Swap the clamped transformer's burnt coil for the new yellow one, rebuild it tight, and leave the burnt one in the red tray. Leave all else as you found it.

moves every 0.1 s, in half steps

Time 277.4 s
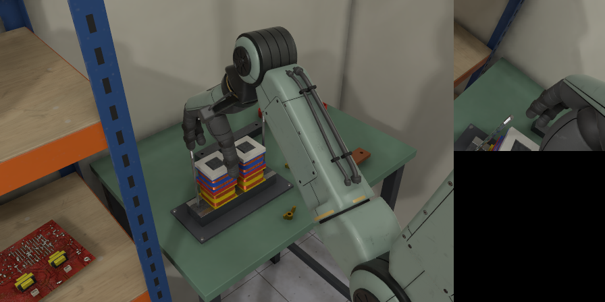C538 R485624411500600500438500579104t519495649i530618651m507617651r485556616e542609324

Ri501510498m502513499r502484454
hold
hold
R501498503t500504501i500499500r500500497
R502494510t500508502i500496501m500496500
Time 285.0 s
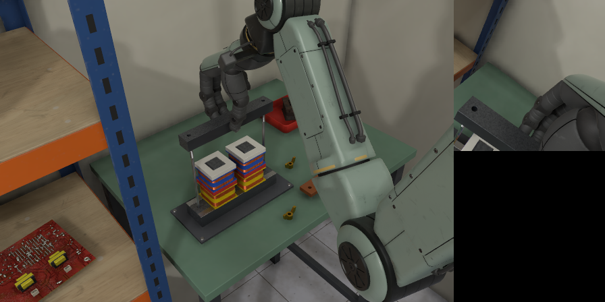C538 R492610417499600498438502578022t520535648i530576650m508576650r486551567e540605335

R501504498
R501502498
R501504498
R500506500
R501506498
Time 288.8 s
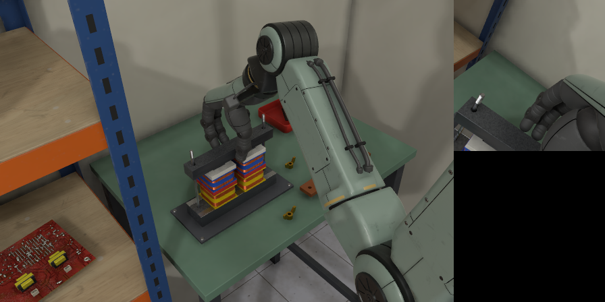C538 R492625417499600498438501578043t519525648i531587650m508587650r487549580e544608327

R500464500
R507456503
R519454506
R533444510
R547436511
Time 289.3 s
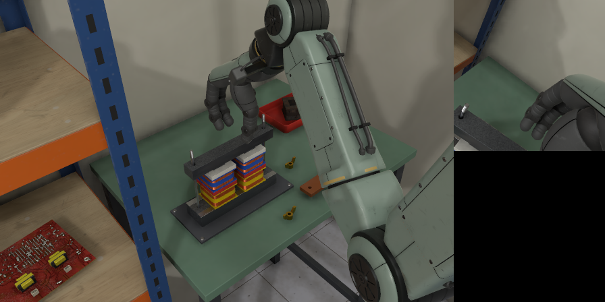C538 R496613418499600499438501578044t519524648i531588650m508588650r487549580e543606333

R564444518500498500500
R576462521
R588486524
R594512525501500498500
R592534524501498498500
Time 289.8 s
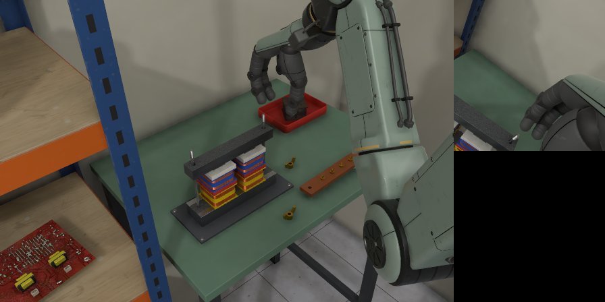C538 R518606424499600499437500578045t519524648i531588650m508588650r487549580e549604340

R586550523
R572568520
R561582515501500498500
R551590513
R547592511
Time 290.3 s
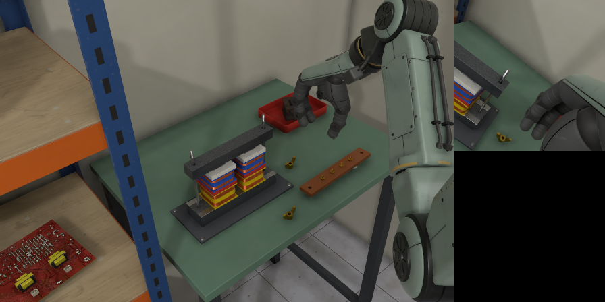C538 R537625429499600499436501577045t519524648i531588650m508588650r487549580e556607333

R543586512503500499500
R539580510
R531564509
R522544505
R512522503
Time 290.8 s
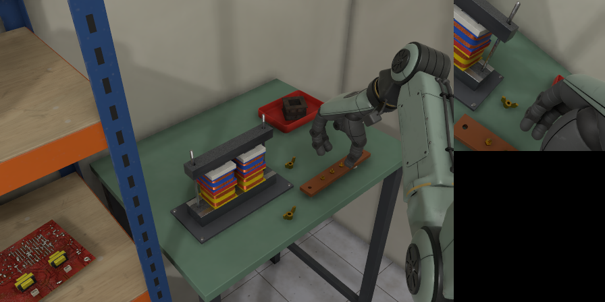C538 R547644432499600499436500577045t519524648i531588650m508588650r487549580e558608330

hold
hold
hold
R498512499
R498526499
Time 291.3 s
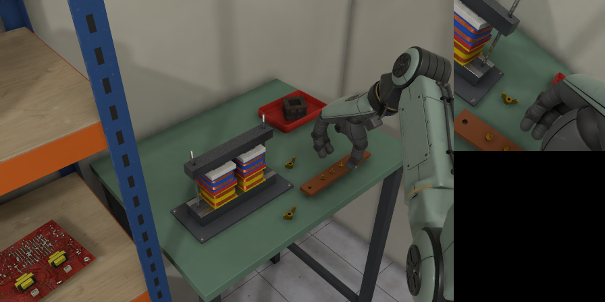C538 R548646432500600500436500577045t519524648i531588650m508588650r487549580e558608329

R500532500
R500530500t500502500i500498500m500498500
R500524500t500505500i500495500m500495500
R500516500i500495500m500495500
R500508500t500504500i500495500m500495500
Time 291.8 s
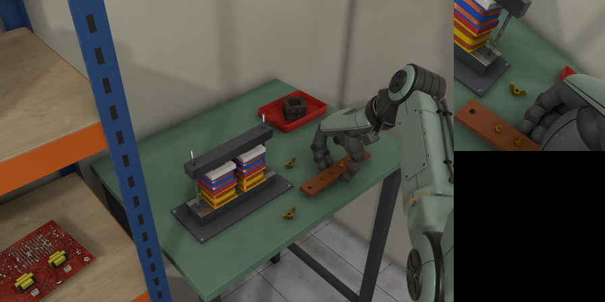C538 R548654432500600500436500577037t519528648i531584650m508584650r487549580e558608328

Rt500503500i500495500m500495500
R500500500t500503500i500495500m500495500
Rt500503500i500494500m500495500
Rt500499500i500499500m500499500
Rt500507499i499497499m500497499r500500499
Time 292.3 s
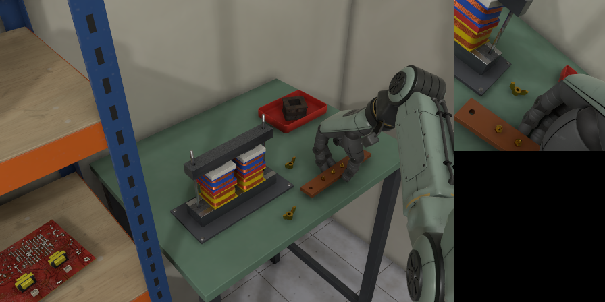C538 R548654432500600500436500577030t519529649i531578650m508578650r487549580e558608328

R500498500t501514497i499495498m500495497r500500496
R498486499t502519495i499492497m500492496
R496472498r500500496
R486456496t502518496i499491498m499491498r500500497
R475444494m499491497r500500497
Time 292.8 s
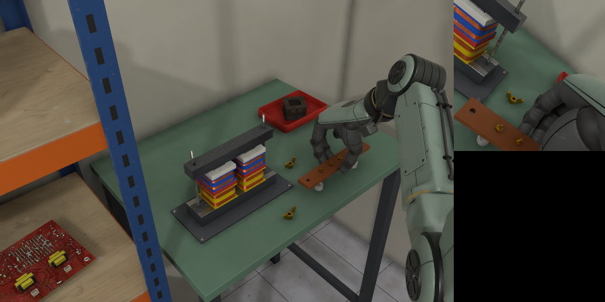C538 R545647431500600500436500577027t520532648i531578650m508578650r487549574e558608328

R465428491r500501497
R457416488
R455410488r500501497
R453408487
R449410487r500501497
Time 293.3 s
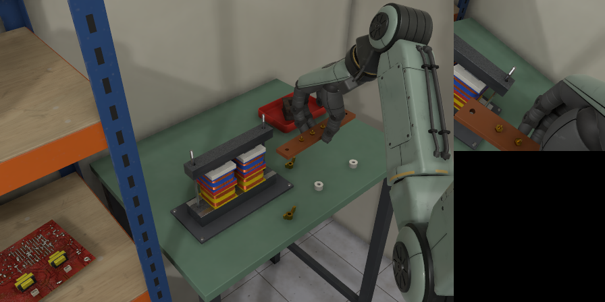C538 R534623428500600501436500577027t520532649i531578650m508578650r487550570e555607332

R443416487
R430430481500502500500
R416446477t501518495r500501499
R407466474
R404480475
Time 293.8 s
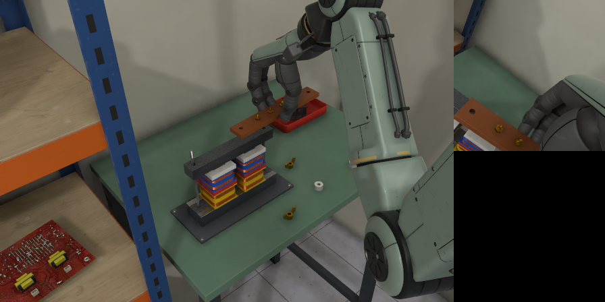C538 R511608422501600501437500578027t520532649i531578650m508578650r486551568e548605337

R406492475499502502500
R414502477
R432506480
R452504486
R475502494
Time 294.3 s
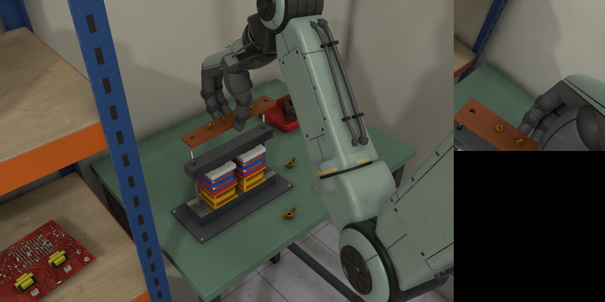C538 R492608417500600500438500578027t520532649i531578650m508578650r486551567e541605335

hold
hold
hold
R500504500497500501500
R499512502
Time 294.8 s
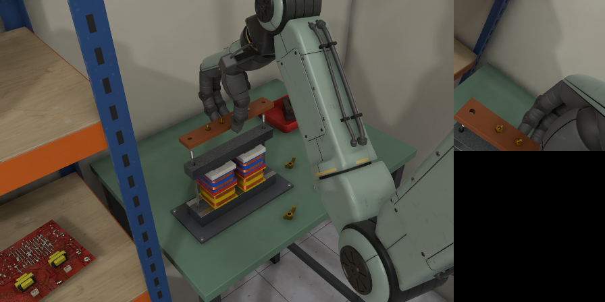C538 R492609417499600499438500578027t520532649i531578650m508578650r486551567e540605335

R501516503497500501500
R502514501
R501510498
R499510497
R498510499
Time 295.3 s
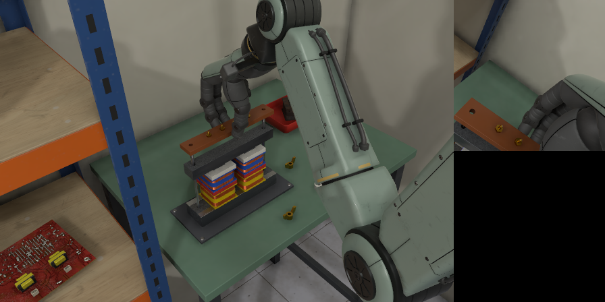C538 R492613417499600498438501578027t520532649i531578650m508578650r486551567e541606333

R500510500
R500510500
R500508500
R500504500
hold
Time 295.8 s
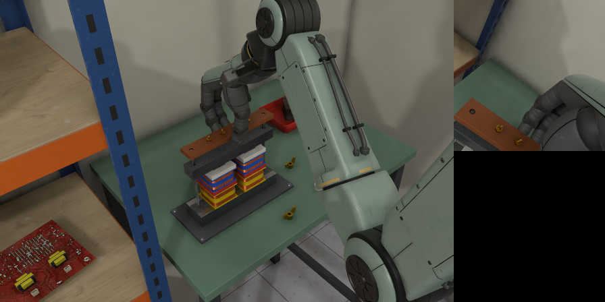C538 R492615417499600498438501578027t520532649i531578650m508578650r486551567e542606332

hold
R500510500
R500520500
R500524500
R501524498t501513497i499493498m500494498
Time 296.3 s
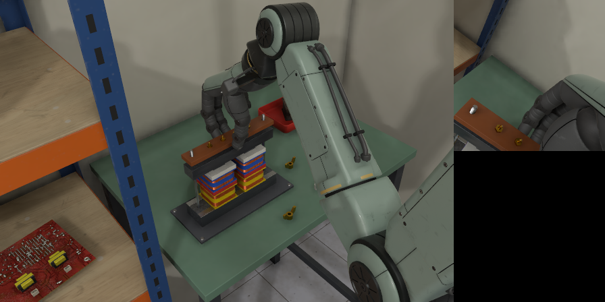C538 R492619417499600498438501578027t520532649i531578650m508578650r486551567e542607330

R501516498t500505499i500498499m500498499
R500506500t500499500i500501500m500501500
hold
R500500500t500499500i500501500
R500500500i500501500m500501500
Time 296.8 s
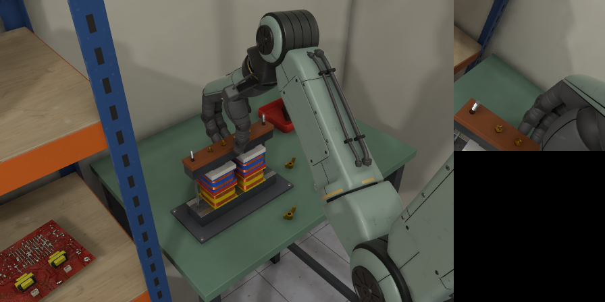C538 R492621417499600498438501578031t519530649i531580650m508579650r486551567e543607329

Rt500498500i500503500m500503500
Rt500494500i500507500m500507500r500499503
R500500500t500493500i500507500m500507500r500497507
Rt500496500r500497508
Rt500499500r500499506
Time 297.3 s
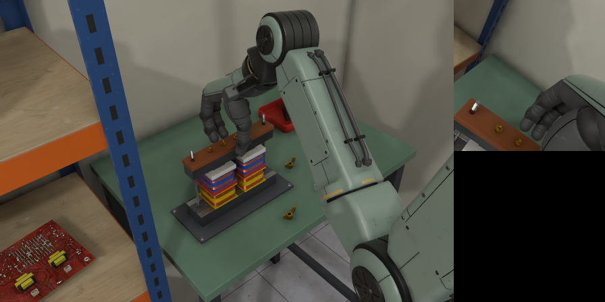C538 R492621417499600498438501578045t519524649i531587650m508587650r487548575e543608329

Rt500499500i499504500m500499499r500500504
Rt500490502i497514502m498484490
Rt500476501i495527501m498470470r500500502
Rt500470499i493530498m499472454r500500502
Rt500475497i493520497m500478451
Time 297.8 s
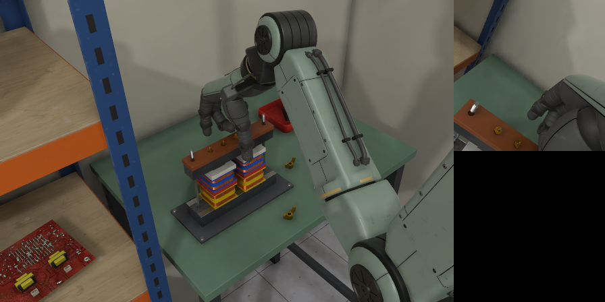C538 R492622418499600498438501578071t519497650i525618650m506557612r487549579e543607329

Rt501485497i496511497m500489468
Ri496504499m501497488
Rm501499495
Ri498501500m501500497
hold
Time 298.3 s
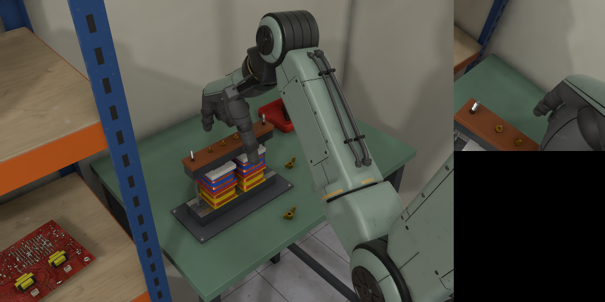C538 R492621417499600498438501578083t520487647i520625648m508552590r487549579e543608329

Rt499504501i500499500
R510492502t500510502i500497501
R519482506t500512501i500495501
R529472513t500513500i500494500
R541468515t500511500i500492500
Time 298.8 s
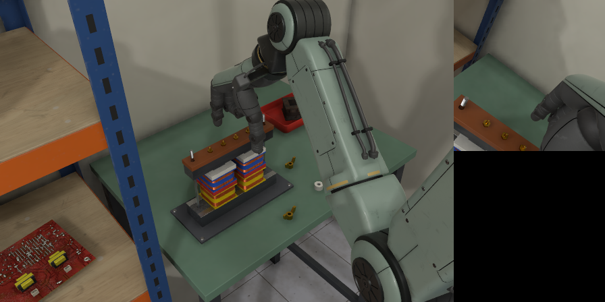C538 R497617419499600499438500578063t520502649i520615651m508552589r487549579e544607331

R551466517t500510500i500493499
R557464520t500509497i500493499
R564470523t500510491i500492500
R572478526501500498500t501511484i500490496
R573494527t501508486i500489490
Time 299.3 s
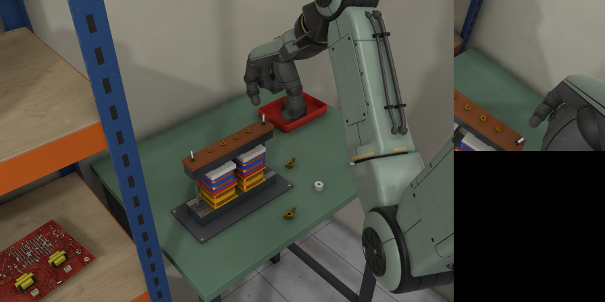C538 R515609425499600499438500578038t521519637i520600648m508552589r487549579e548605338

R570516525t501506489i501490485
R566534524t501506495i502491485
R562544522t501508497i502492490
R557552520t501503499i502491496
R553556518t500503499i500497499
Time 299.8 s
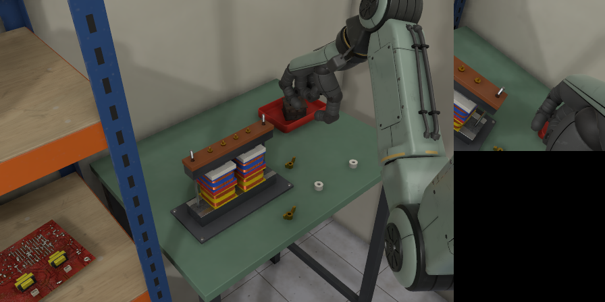C538 R532620431499600499438501578022t522528629i523584630m508552589r487549579e554605337

R551558517t500504500i500496500
R551560517503502499500t500498500i501496500
R551560517i500499500
R551560517t500501500i500499500
R549558517t500501500i500498500
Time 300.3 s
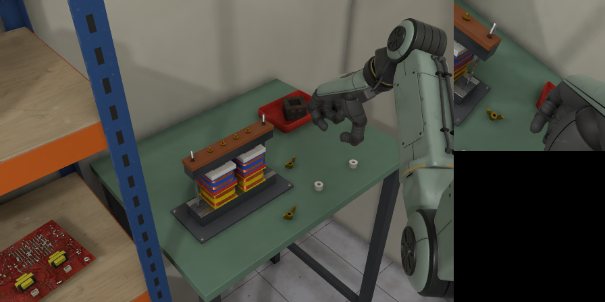C538 R547637436499600499438500579020t522528629i523582630m508552589r487549579e558606335

R549556517t500505499i501494498m500500497r500500498
R545552517t500501500i500501500m500500501r500500501
R539546515t500501500i500502500m500500501r500500501
R532538511t500501500
R527532509t500501500
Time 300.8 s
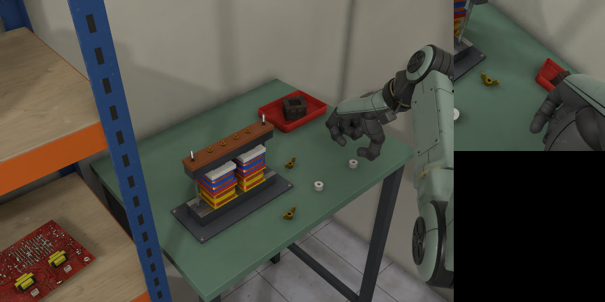C538 R558650440499600499438500579017t522531628i523581630m508552590r486549580e562605337

R517518505
R506506502
hold
hold
R498512499
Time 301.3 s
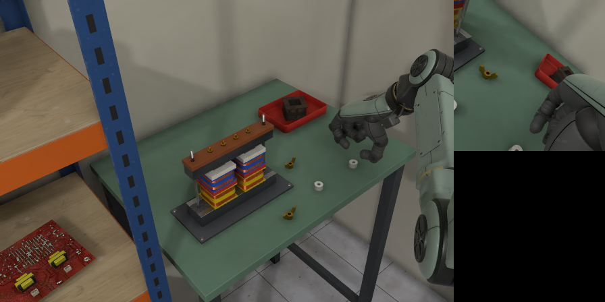C538 R559652441500600500438500579016t522532629i523581630m508552590r486549580e563605337

R498526499
R500532500
R500530500t500502500i500499500
R500524500t500505500i500496500
R501516498
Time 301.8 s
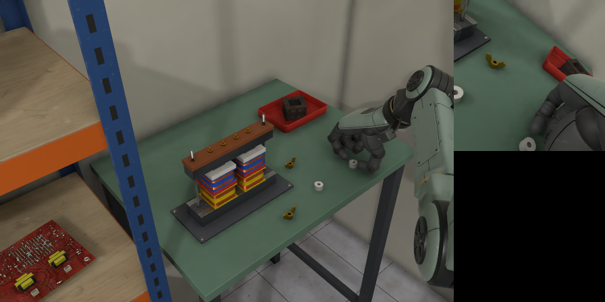C538 R559660441500600499438500579012t522534629i523579630m508552590r486549580e563605337

R500508500i500495500
Ri501495500
R500500500t500501500
Rt500502500i501495500
Rt500503500i500496500
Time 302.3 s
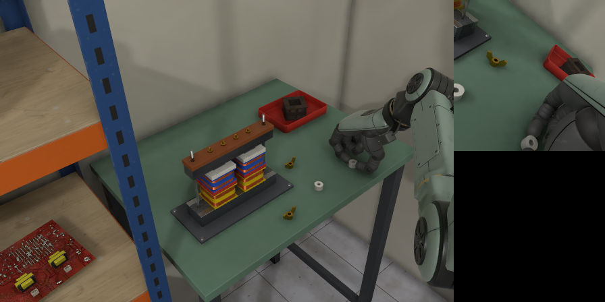C538 R559660441500600500438500579006t522538629i524572630m508552590r486549580e563605337

Rt500501500i500498500
Rt500500499i500499499m500500499r500500499
Rt500502498i500497498m500500497r500500497
R500498500t501505497i501496497m500500496r500500496
R498486499i501496498m500500496
